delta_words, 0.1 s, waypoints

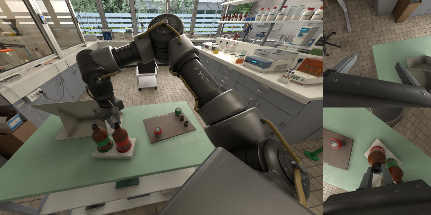R -223 387 360, 0 100 0, -58 0 -81, 26. L -735 267 108, -38 92 9, 24 0 97, 110. Head -39 38. Camera 616, 0 62 78, 100 0 0

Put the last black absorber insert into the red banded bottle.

R down 10 tipaway 0 close 13 E502500
